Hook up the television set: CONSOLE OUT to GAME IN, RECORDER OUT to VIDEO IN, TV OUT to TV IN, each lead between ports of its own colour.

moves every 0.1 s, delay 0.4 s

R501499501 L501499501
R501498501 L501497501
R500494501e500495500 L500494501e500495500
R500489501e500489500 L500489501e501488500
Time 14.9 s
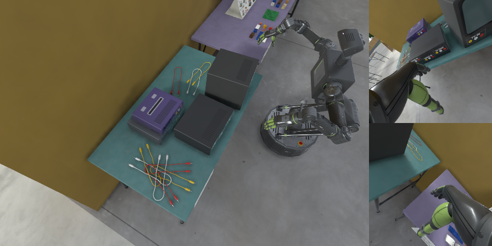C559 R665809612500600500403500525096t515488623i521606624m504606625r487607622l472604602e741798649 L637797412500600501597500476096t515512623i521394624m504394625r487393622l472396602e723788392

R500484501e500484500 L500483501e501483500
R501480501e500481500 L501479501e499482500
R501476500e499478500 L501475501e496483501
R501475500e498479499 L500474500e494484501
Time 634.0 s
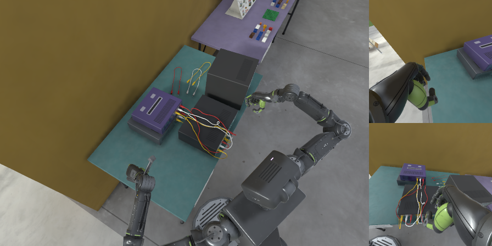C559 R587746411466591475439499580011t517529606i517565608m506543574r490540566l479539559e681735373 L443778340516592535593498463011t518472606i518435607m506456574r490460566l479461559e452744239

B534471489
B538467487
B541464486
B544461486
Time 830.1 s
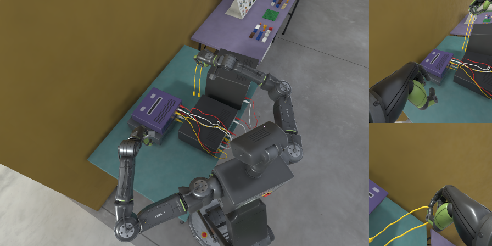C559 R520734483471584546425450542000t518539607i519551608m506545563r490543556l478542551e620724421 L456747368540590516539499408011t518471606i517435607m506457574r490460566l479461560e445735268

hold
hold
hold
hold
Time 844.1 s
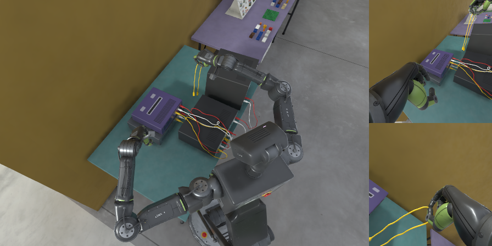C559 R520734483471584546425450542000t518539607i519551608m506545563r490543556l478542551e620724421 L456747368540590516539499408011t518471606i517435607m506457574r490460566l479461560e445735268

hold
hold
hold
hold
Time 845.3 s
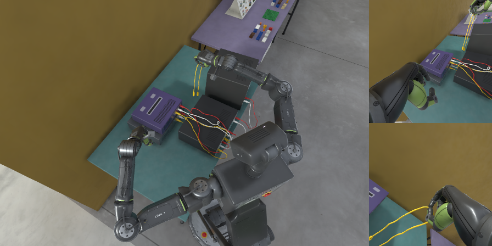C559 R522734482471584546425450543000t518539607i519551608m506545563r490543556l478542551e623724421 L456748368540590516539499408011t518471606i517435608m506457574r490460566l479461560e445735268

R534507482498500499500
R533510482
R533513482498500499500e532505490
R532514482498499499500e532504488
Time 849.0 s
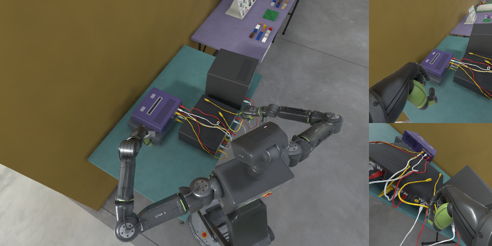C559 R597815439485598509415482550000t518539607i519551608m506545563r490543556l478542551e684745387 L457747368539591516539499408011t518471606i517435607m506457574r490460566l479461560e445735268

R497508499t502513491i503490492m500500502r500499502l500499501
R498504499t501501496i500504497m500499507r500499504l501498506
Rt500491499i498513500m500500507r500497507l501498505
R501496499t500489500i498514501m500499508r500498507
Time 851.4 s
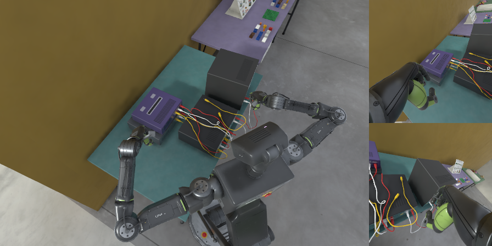C559 R597766432487599508486490599010t518529606i517565608m506543574r490540566l479539559e681736391 L457747368539591516539499408011t518471606i517435607m506457574r490460566l479461560e445735268

R492503498499518502500
R491505499499518502500
R489507500499518503500e473492518
R488510501499518503500e472491517
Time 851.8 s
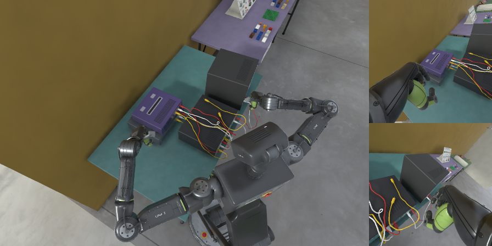C559 R593765431485598510517492598010t518529606i517565608m506543574r490540566l479539559e671733402 L457747368539591516539499408011t518471606i517435607m506457574r490460566l479461560e445736268

R487512502500517503500e471490515
R485517503500517502500e468491515
R482523505500517502500e465493515
R478529508501517503500e460493514
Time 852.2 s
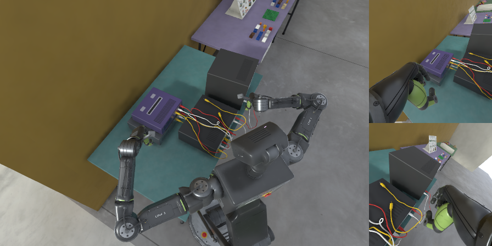C559 R589768432484598513543495590010t518529606i517565608m506543574r490540566l479539559e659730411 L457747368539591516539499408011t518471606i517435607m506457574r490460566l479461560e445736268

R476536510501515503500e459500513
R475540511501513502500e458512512
R475542511500512502500
R477543511500511502500
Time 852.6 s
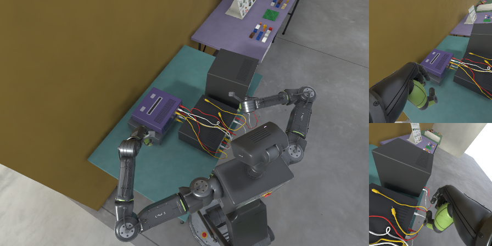C559 R581777434485597517565497576010t518529606i517565608m506543574r490540566l479539559e644727417 L457747368539590516539499408011t518471606i517435607m506457574r490460566l479461560e445736268

R480541509501510502500
R484538507501508502500
R490533504501506502500e480520500
R495526502501505501500e485514499
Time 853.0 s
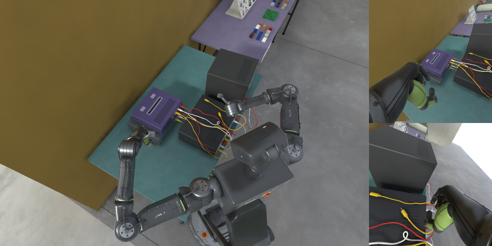C559 R569796440486597520579499561010t518529606i517565608m506543574r490540566l479539559e627735422 L456748368539590516539499408011t518471606i517435607m506457574r490460566l479461560e445736268

R499513500 Le500499500
R501504500
hold
hold
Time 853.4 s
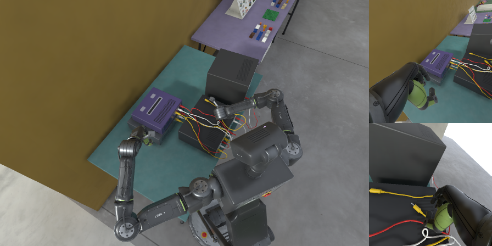C559 R563810443486596523585500552010t518529606i517565608m506543574r490540566l479539559e619743423 L456747368539590516539499408011t518471606i517435607m506457574r490460566l479461560e445736268

hold
hold
hold
hold
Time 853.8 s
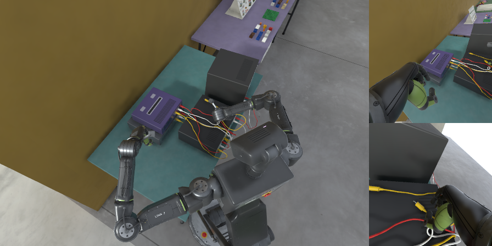C559 R562814443487596523587500550010t518529606i517565608m506543574r490540566l479539559e617745423 L457747368539590516539499408011t518471606i517435607m506457574r490460566l479461560e445735268

hold
R502499500
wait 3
R499500503500506502500
R497501506499511503500
R495503509499514504500
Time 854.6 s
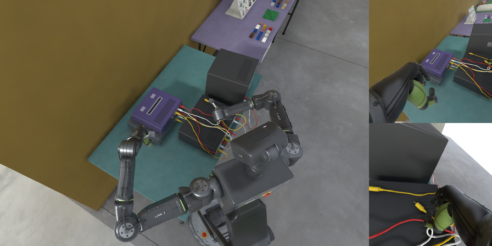C559 R562814443487596523586500550010t518529606i517565608m506543574r490540566l479539559e618745423 L457747368540590516539499408011t518471606i517435607m506457574r490460566l479461560e445735268

R494504510499516504500
R496506508499513503500
R498509505500508502500
R500509502500504501500
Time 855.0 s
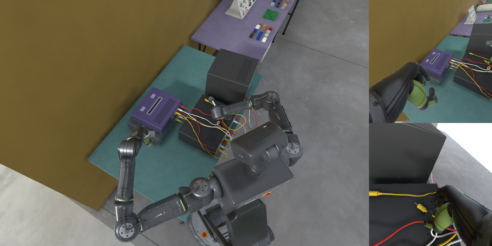C559 R561815445486596524591503540010t518529606i517565608m506543574r490540566l479539559e616746422 L457747368539590516539499408011t518471606i517435607m506457574r490460566l479461560e445735268

R501509499
R501507499
R501505500
R501502500
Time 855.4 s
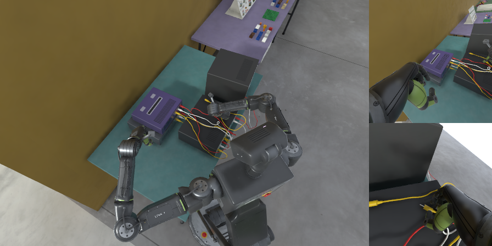C559 R559818449487596525597507524010t518529606i517565608m506543574r490540566l479539559e612750422 L456747368540590516539499408011t518471606i517435607m506457574r490460566l479461560e445735268

hold
hold
R501499499
R500498499t500504500i501495500
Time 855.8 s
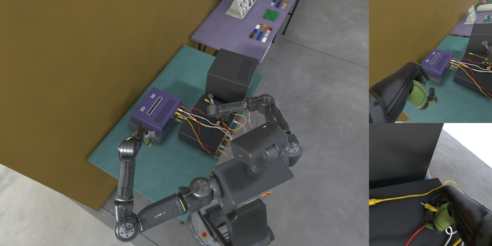C559 R559821449487596525597507524010t518529606i517565608m506543574r490540566l479539559e611752421 L456747368539590516539499408011t518471606i517435607m506457574r490460566l479461560e445735268

hold
Rt500504500i501495500
Ri500495500
Rt500502500i500495500
Rt500502500i500497500
Rt500502498i501496497m500500499
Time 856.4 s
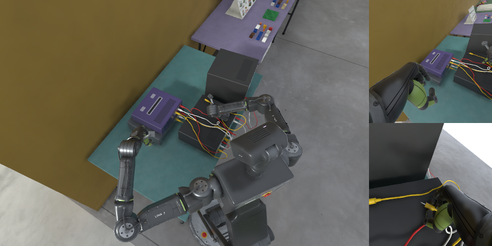C559 R559821449487596525597507524005t518532606i518561608m506543574r490540566l479539559e611752421 L456747368540590516539499408011t518471606i517435607m506457574r490460566l479461560e445735268

Rt501510494i502489493m500500497r500500498l500500498
Rt502517490i504483489r500500497
Rt502518490i504483489m500500497r500500497l501500497
Ri504482489m500500497r500500497
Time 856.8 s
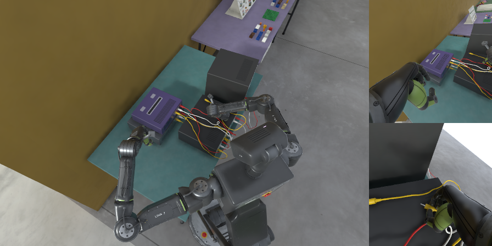C559 R559821449487596525597507524002t517534607i518558609m506543574r490540566l479539559e611752421 L457747368540590516539499408011t518471606i517435607m506457574r490460566l479461560e445735268

R501500499t501516491i503484490m500500497r500500497l501501498
Rt501512494i503487493m500500497r500500497l500500498
Rt500509496i501490495m500500497r500500497l500500498
Rm500500497r500500497l500500498
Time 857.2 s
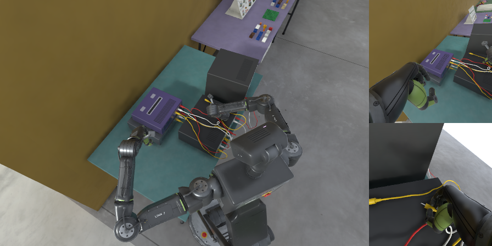C559 R559821449487596525597507524000t518535606i518557608m507543571r490540563l479539557e611752421 L456747368540590516539499408011t518471606i517435607m506457574r490460566l479461560e445735268

R502501500t500510495i502490494m500500497r500501497l500501498
Rt501512494i503488493m500500497l500501498
Rt501514493i503486492m500501498
Rt501516491i503485490r499501499l500501499
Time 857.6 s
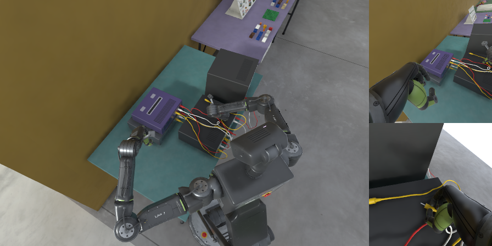C559 R559821449487596525597507524000t518535606i518556608m507543567r490540560l479540554e611752421 L457747368540590516539499408011t518471606i517435607m506457574r490460566l479461560e445735268

R501499500t502517490i504483489m500501499
R501496500t502519489i504482487r500501499l500501499
R501491500r500502499
R502489499
